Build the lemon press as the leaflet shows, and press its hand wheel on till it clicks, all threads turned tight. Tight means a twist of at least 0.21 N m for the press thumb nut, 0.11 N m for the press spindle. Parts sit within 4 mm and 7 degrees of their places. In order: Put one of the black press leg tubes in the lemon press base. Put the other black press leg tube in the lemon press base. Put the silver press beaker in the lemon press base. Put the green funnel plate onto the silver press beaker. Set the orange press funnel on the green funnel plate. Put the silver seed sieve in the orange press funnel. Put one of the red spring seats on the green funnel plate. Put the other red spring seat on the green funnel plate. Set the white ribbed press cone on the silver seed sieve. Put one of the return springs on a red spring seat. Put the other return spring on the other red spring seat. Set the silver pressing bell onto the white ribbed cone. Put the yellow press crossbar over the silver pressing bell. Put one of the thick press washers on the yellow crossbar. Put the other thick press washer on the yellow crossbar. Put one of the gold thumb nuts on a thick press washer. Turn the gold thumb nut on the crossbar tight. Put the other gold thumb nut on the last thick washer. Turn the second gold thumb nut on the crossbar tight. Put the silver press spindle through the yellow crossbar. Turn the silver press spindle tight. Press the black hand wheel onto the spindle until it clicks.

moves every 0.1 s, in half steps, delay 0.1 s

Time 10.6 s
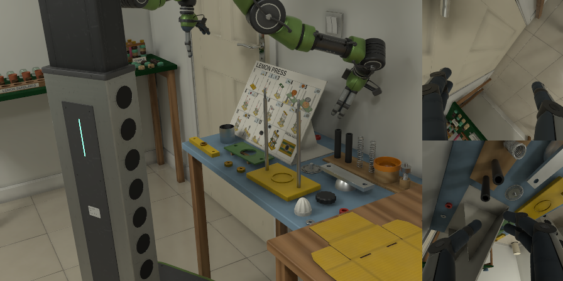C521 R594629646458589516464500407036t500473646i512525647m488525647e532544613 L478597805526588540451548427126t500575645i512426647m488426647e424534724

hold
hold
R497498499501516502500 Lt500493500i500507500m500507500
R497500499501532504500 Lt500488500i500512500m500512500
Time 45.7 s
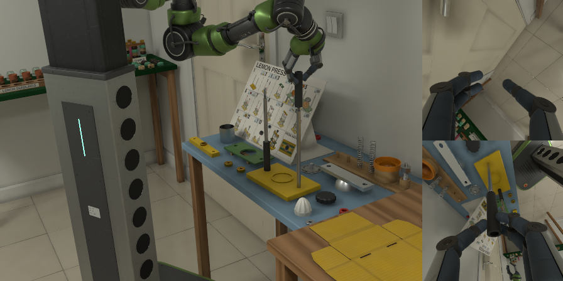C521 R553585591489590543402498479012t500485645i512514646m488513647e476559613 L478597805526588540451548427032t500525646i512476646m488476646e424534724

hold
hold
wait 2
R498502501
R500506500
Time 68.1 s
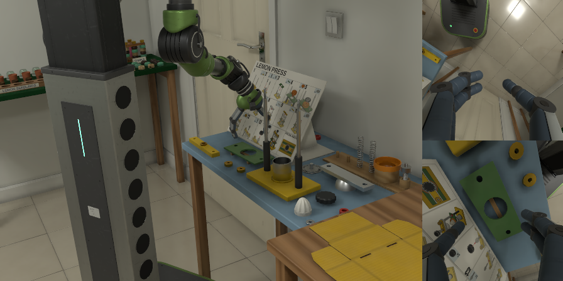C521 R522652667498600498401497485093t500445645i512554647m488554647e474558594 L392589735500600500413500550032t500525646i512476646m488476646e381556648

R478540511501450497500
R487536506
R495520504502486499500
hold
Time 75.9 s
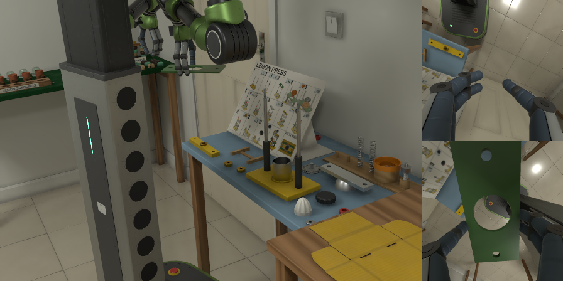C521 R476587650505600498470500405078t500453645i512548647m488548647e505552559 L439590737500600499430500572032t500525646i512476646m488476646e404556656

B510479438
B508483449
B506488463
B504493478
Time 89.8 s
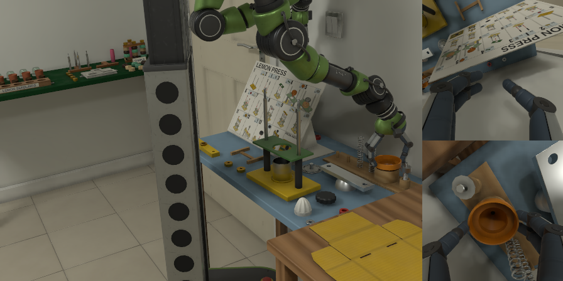C521 R622656604500600500400500496072t500456645i512544647m488545646e538554573 L571590701500600500496500600032t500525646i512476646m488476646e490556665

R497440499
R497450499
R498468501
R498484501
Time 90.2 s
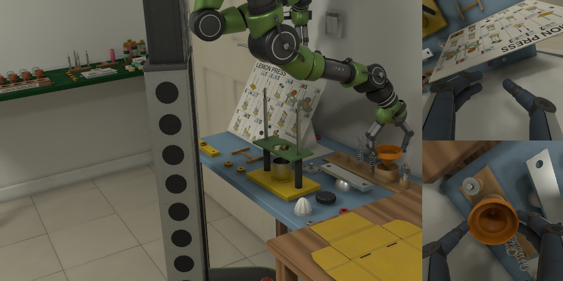C521 R621648604500600500400500496072t500455645i512544647m488545646e533556570 L571589701500600500496500600032t500525646i512476646m488476646e490556665

hold
hold
hold
R494494494
R488490489
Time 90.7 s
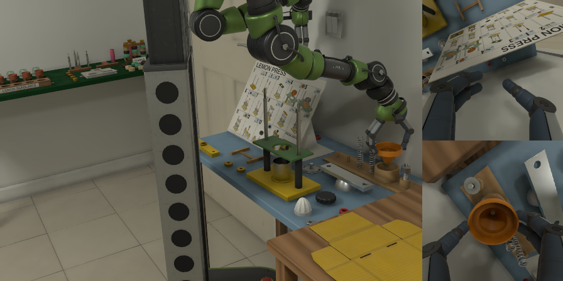C521 R621646604500600500400500496072t500455645i512544647m488545646e532556570 L571589701500600500496500600032t500525646i512476646m488476646e490556665

R482486485
R478480484497500499500
R458470482
R437458480
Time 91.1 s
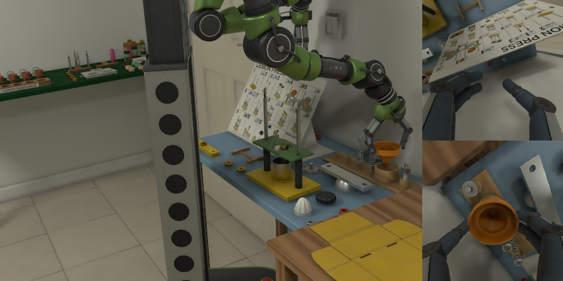C521 R619645602500600500400500496072t500455645i512544647m488545646e529557568 L571589701500600500496500600032t500525646i512476646m488476646e490556665

R410446483
R393438486
R381434495498500501500
R374434501
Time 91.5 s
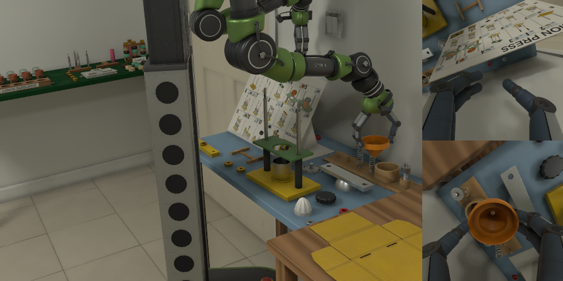C521 R608637600501600499400501496072t500455645i512544647m488545646e515559562 L571589701500600500496500600032t500525646i512476646m488476646e490556665

R374436507496500501500
R373438512496500501500
R373440518494500502500
R371442523494502502500
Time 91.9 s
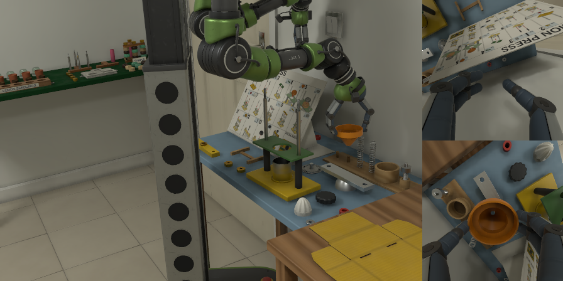C521 R588627601501600497400501496072t500455645i512544647m488545646e500558552 L571589701500600500496500600032t500525646i512476646m488476646e491556665

R371448529494502500500
R369456532494502500500
R368474532493502498500
R369496530
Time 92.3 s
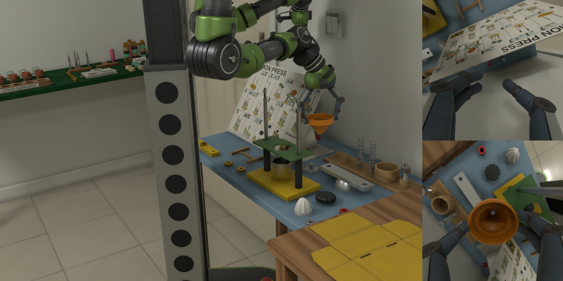C521 R567618605501600494400501496072t500455645i512544647m488545646e495556540 L571589701500600500496500600032t500525646i512476646m488476646e491556665

R378530519504500501500
R396558509513498502500
R427572501514498504500
R456570502512498505500
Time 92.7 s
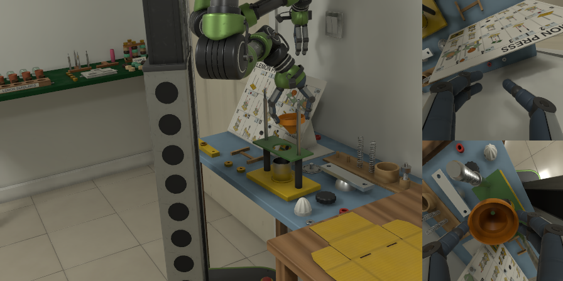C521 R548620608502600494400502497072t500455645i512544647m488545646e500554530 L571589701500600500496500600032t500525646i512476646m488476646e491556665

R482548502
R492526502
hold
hold
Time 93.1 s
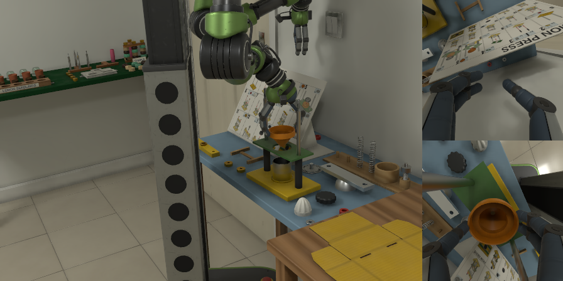C521 R542629609501600499400501496072t500455645i512544647m488545646e502553528 L571589701500600500496500600032t500525646i512476646m488476646e491556665

hold
hold
R500494500501500502500
R500490500503500503500
R500496500
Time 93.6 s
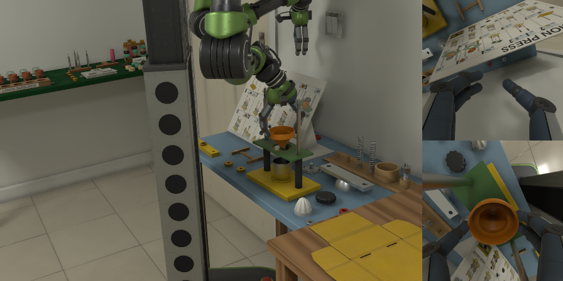C521 R542629609500600500400500496072t500455645i512544647m488545646e502553528 L571589701500600500496500600032t500525646i512476646m488476646e491556665

R498508501
R498522501
R500534500
R500540500
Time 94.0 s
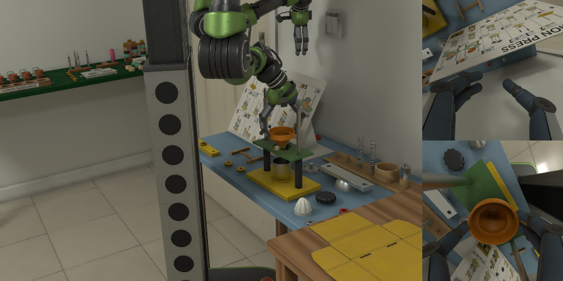C521 R542631609499600501400499496072t500455645i512544647m488545646e501553528 L571589701500600500496500600032t500525646i512476646m488476646e491556665

R500540500
R498530501
hold
hold
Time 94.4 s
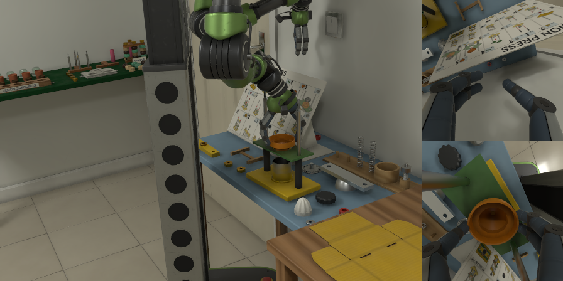C521 R542637609499600501400499496072t500455645i512544647m488545646e501554529 L571589701500600500496500600032t500525646i512476646m488476646e491556665

hold
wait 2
R499504498
R499508498
R500512500
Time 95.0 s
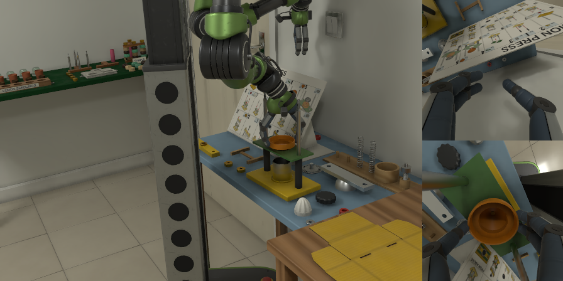C521 R542637609499600501400499496072t500455645i512544647m488545646e501554530 L571589701500600500496500600032t500525646i512476646m488476646e491556665

R500510500
R500508500
hold
hold
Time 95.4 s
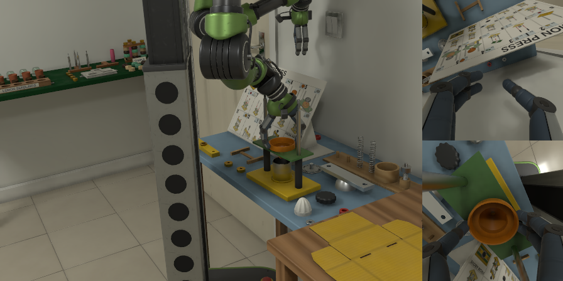C521 R542639609499600501400499496072t500455645i512544647m488545646e502554530 L571589701500600500496500600032t500525646i512476646m488476646e491556665

hold
Rt500508500i500493500m500492500 L491508478
R500496500t500500501i500500501m500500501 L483518453
R498482501t500499500i500502500m500502500 L473534423497502499500
R495464497t500498500i500503500m500503500 L468546401497504499500
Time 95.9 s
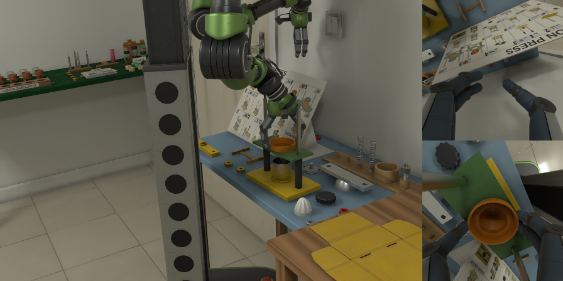C521 R543639609499600501400499496075t500454645i512545647m488546647e501554530 L569591697500600500496500600032t500525646i512476646m488476646e489556666

R472448490499510498500t500497500i500504500m500503500 L467558387
R448440481499522496500t500491500i500507500m500507500 L470566381497504499500
R426444467497534497500t500493500m500505500 L477576383496504499500
R421452452497542497500 L484582385495506497500
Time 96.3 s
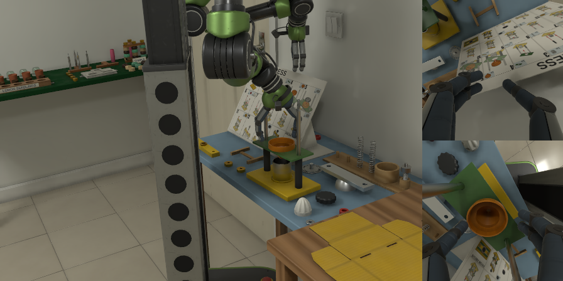C521 R539632608500600501400500500082t500450645i512549647m488549647e503553527 L565599682500600499498501600032t500525646i512476646m488476646e481553674

R434456433497548499500 L491588387496506499500
R453456419497550499500 L495590388496506499500
R478456406498550501500 L498592389496504499500
R497456400499550503500 L500594391496504499500
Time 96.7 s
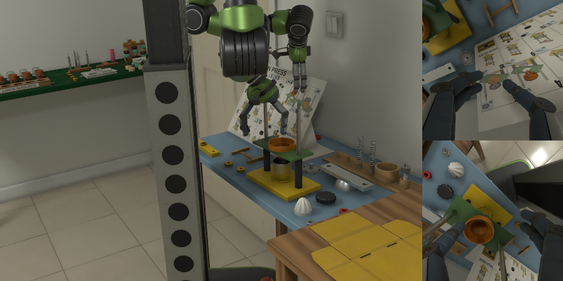C521 R528624597502600500404502528090t500446645i512553647m488553647e511550519 L563614662501600498502502600032t500525646i512476646m488476646e485553684

R512458395499550504500 L502594390
R520458393501552504500 L505596393500504500500
R524458393501550502500 L511598398503502501500
R523458396501550502500 L516602407
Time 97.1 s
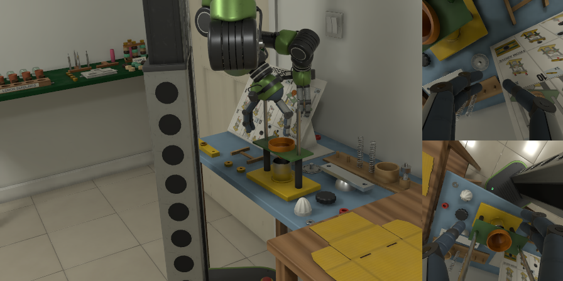C521 R529618582500600500414500550090t500446645i512553647m488553647e505543508 L564628646502600497503503600032t500525646i512476646m488476646e497557684

R520460401500548500500 L526604431503502503500
R518462408500546500500 L532606456
R515464415499542498500 L531596477
R513464422497540499500 L520582491500500500500
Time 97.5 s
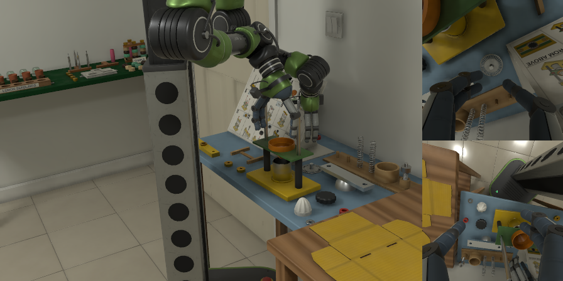C521 R533611564499600501432498574090t500446645i512553647m488553647e480535505 L568647633500600500504500600032t500525646i512476646m488476646e510559674

R511468429497536499500 L512566498
R511472442497530499500 L505542503
R507478456497524499500 L501522504500500500500
R503486472
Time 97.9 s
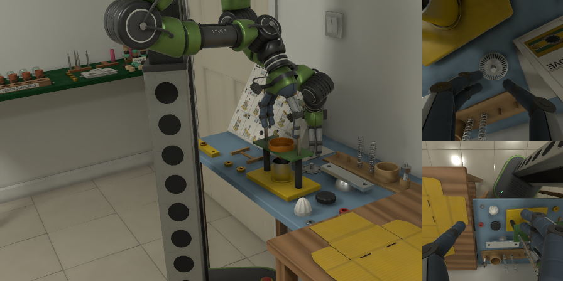C521 R535606554499600501446499584090t500446645i512553647m488553647e453532527 L570656632500600500504500600032t500525646i512476646m488476646e516559668

R501494485499508498500
hold
hold
L500500500
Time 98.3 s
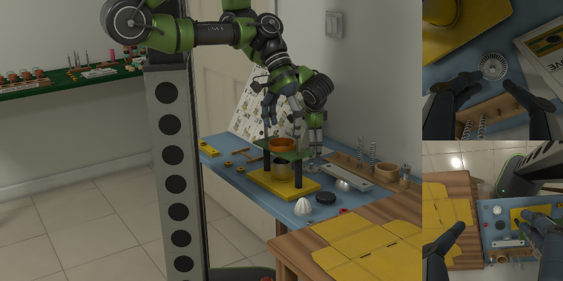C521 R536605550500600500452500588090t500446645i512553647m488553647e448531537 L570657632500600500504500600032t500525646i512476646m488476646e517559668

hold
Rt500499500i500501500m500502500
Rt500493502i500507501m500507501
Rt500486502i500514501m500515501
Rt500483500i500518500m500518500
Rt500486499i500514499m500514499
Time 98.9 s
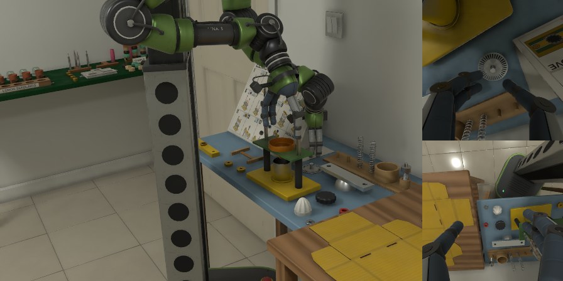C521 R536605550500600500452500588099t500442646i512557647m488557647e448531537 L571657632500600500504500600032t500525646i512476646m488476646e517559668

hold
hold
hold
L500502500
L501516502
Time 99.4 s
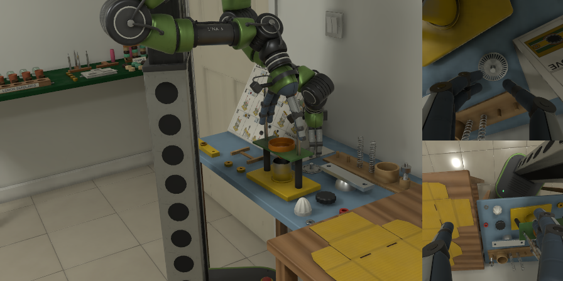C521 R536605550500600500452500588126t500425646i512574647m488574647e448531537 L571657632500600500504500600032t500525646i512476646m488476646e517559668

L501534502
L499548503
L501554502
L501550502
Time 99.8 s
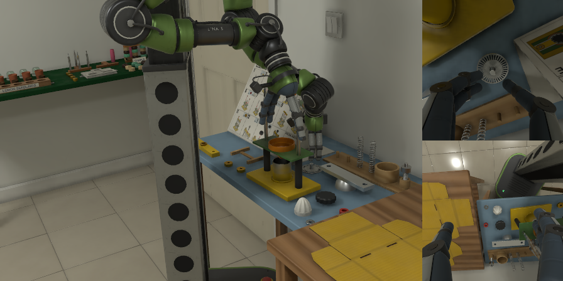C521 R535605550500600500452500588126t500425646i512574647m488574647e448531537 L571661633500600500504500600032t500525646i512476646m488476646e519559666

L499540503
L499524503
L498512501
hold
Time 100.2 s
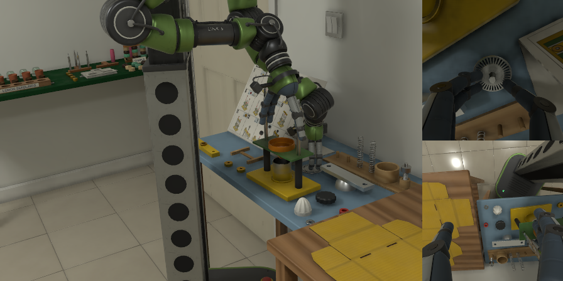C521 R536605550500600500452500588126t500425646i512574647m488574647e448531537 L571669633500600500504500600032t500525646i512476646m488476646e522558662

hold
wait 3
L501500502
L503500501
hold
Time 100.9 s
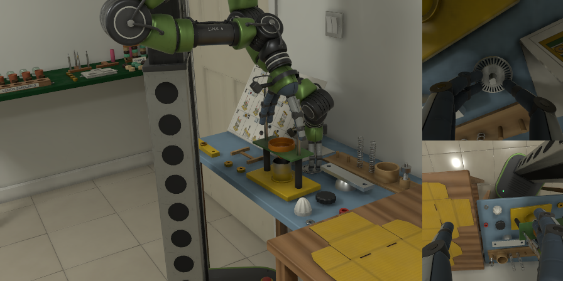C521 R536605550500600500452500588126t500425646i512574647m488574647e448531537 L571669633500600500504500600032t500525646i512476646m488476646e523558662

hold
hold
Rt500504500i500496500m500496500 Lt500496500i500504500m500504500
Rt500512500i500488500m500488500 Lt500495500i500505500m500505500
Lt500495500
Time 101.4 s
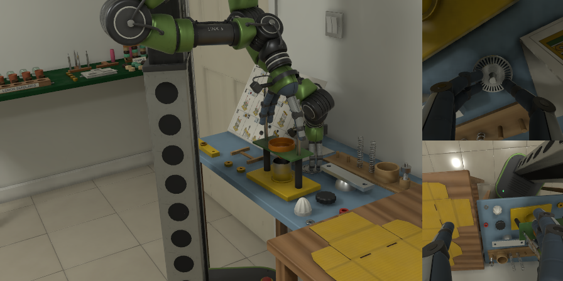C521 R536605550500600500452500588126t500426646i512573647m488573647e448531537 L571669633500600500504500600031t500524646i512476647m488476647e523558661

Rt500510499i500490499m500489499 Lt500495500i500505500m500505500
Rt500510499i500490499m500489499 Lt500495500i500505500m500505500
Rt500510500i500489500m500489500 Lt500495500i500505500m500505500
Rt500511500i500488500m500488500 Lt500495500i500505500m500505500
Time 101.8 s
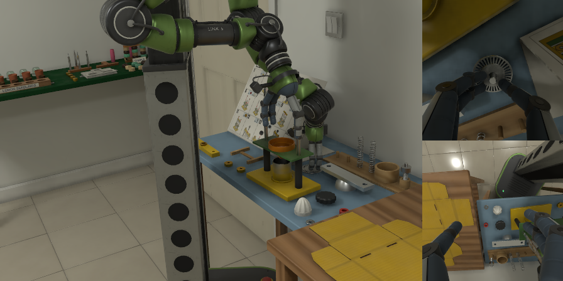C521 R536605550500600500452500588102t500440646i512559647m488558647e448531537 L571669633500600500504500600019t500518646i512482647m488482647e523558661

Rt500512500i500487498m500487497 Lt500495500i500505500m500505500
Rt500511497i500488495m500488494 Lt500495500i500505500m500505500
Rt500511491i500487488m500487487 Lt500495500i500505500m500505500
Rt500512485i500487486m500488487 Lt500499500i500501500m500505500
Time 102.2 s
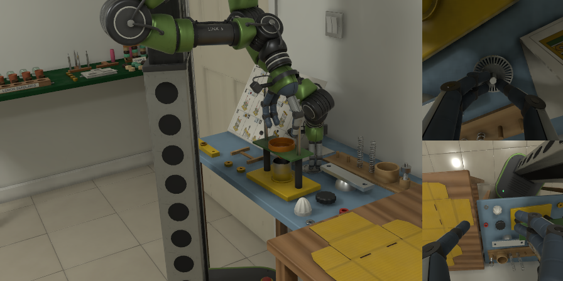C521 R536605550500600500452500588069t500455644i512541643m488540642e448531537 L571669633500600500504500600007t500512646i512488647m488489647e523558661

Rt500512486i500489489m500489490 Lm500505500
Rt500511491i500492494m500497495 Li500500499m500505500
Rt500504497i500497499m500497499 Lt500495498i500504498m500501499
Rt500504500i500497500m500497500 Lt500492497i500506498m500502498
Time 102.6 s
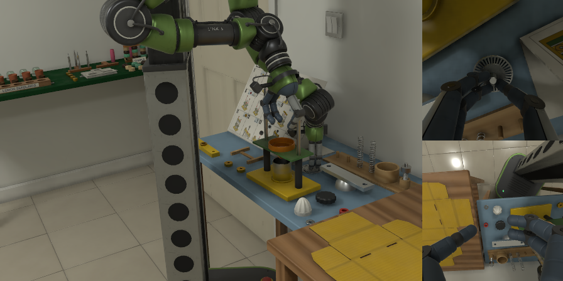C521 R536605550500600500452500588044t500468630i512529631m488529631e448531537 L571669633500600500504500600005t500512646i512488647m488493647e523558661

Rt500502500i500499500m500498500
Rt500506498i500496499m500496499 Lt500495498i500507498
Rt500502499i500498499m500498499
Ri500499500m500499500
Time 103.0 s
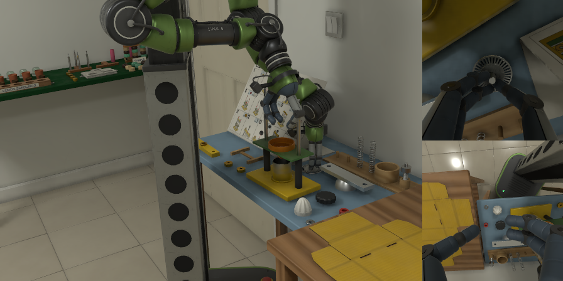C521 R536605550500600500452500588036t500474629i512526630m488526630e448531537 L571669633500600500504500600001t500509645i512487647m488495645e523558661

Rt500499501i500501500 L499492503
Rt500499501 L499482503
L499464503
L498450501
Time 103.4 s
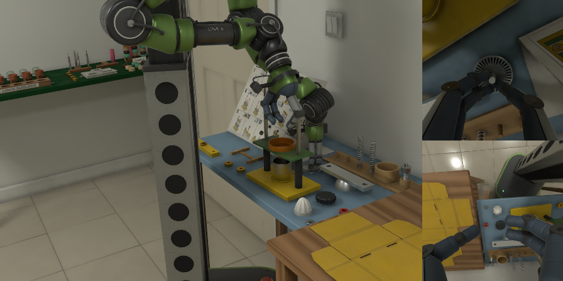C521 R536605550500600500452500588036t500473629i512526630m488526630e448531537 L571668633500600500504500600001t500509645i512488647m488495645e522558662

L500442500
L498444501
L500458500
hold
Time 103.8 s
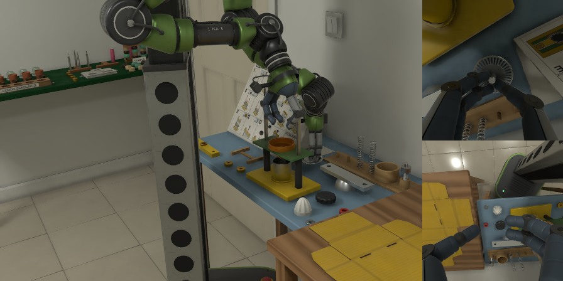C521 R536605550500600500452500588036t500473630i512526630m488526630e448531537 L571659633500600500504500600001t500509645i512488647m488495645e518559666

hold
hold
hold
L498496501500504500500
L497490499500508500500
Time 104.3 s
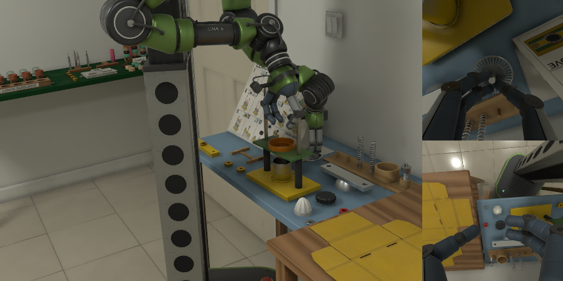C521 R536605550500600500452500588036t500473630i512526630m488526630e448531537 L571657633500600500504500600001t500509645i512487647m488495645e517559668

L492480496500514500500
L491470492500522500500
L486456488500532500500
L484444484500542500500
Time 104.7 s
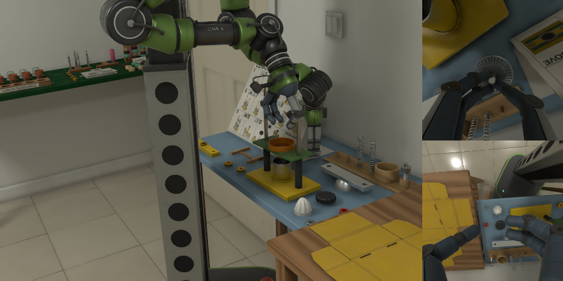C521 R536605550500600500452500588036t500473630i512526630m488526630e448531537 L570654632500600500513500599001t500509645i512487647m488495645e515559669

L480438483500548500500
L482434483498550501500
L480434483498550501500
L481436481498552501500
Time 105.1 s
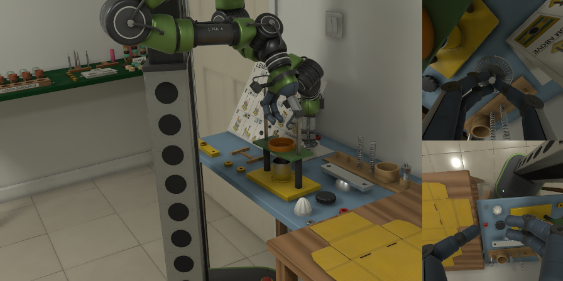C521 R536605550500600500452500588036t500473630i512526630m488526630e448531537 L567646629500600500535500594001t500509645i512487647m488495645e510559675

L481438481500552500500
L481440479500552500500
L479446480500550500500t500497499i500508497
L476450476498550501500
